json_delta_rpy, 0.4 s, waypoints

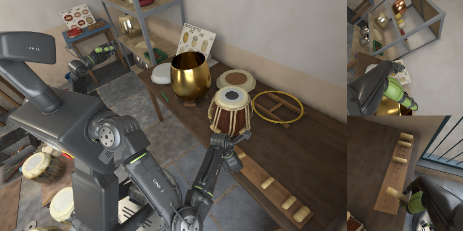R 260 -546 76, 54 11 -83, -59 -66 -47, 5, tips 15 34 124, 15 64 125, 7 44 64, -10 41 57, -22 41 52. L 491 159 491, 65 -75 11, -76 -63 17, 96, tips 15 12 123, 21 -106 124, 4 -106 125, -13 -107 122, -28 -104 102. Base. Camera -114 -544 821, 54 40 -74, 41 -89 -17

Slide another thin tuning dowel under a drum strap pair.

{"right": {"position": {"x": 30.4, "y": 64.5, "z": 19.7}, "rotation": {"roll": 17.5, "pitch": -16.8, "yaw": -11.4}, "grip": 0.00, "thumb": {"thumb_x": 2.0, "thumb_y": 19.3, "thumb_z": -6.9}, "index": {"index_x": 3.1, "index_y": -18.7, "index_z": -6.5}, "middle": {"middle_x": 0.0, "middle_y": 0.5, "middle_z": -1.1}, "ring": {"ring_x": -0.2, "ring_y": 2.0, "ring_z": -1.2}, "little": {"little_x": -0.1, "little_y": 1.1, "little_z": -1.2}}, "left": {"position": {"x": 0.1, "y": 0.1, "z": -0.1}, "rotation": {"roll": -0.1, "pitch": 0.0, "yaw": 0.0}}, "base": {"forward": 0.1, "left": 0.0, "turn_left": 0.0}}
